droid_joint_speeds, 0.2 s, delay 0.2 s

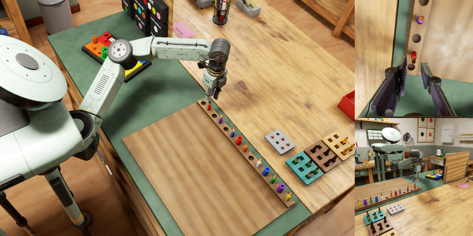R joints -37 116 83 80 -115 -101 33, 768 -64 1010, 0 1 -100, -98 -18 0, 25. Torso joints 593. Base. Camera 130 -726 2079, 35 48 -81, 84 -54 4

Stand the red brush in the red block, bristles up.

[0.01, 0.00, 0.01, -0.02, 0.00, -0.01, -0.03, 0.79, 0.000, 0.000, 0.000, 0.00]
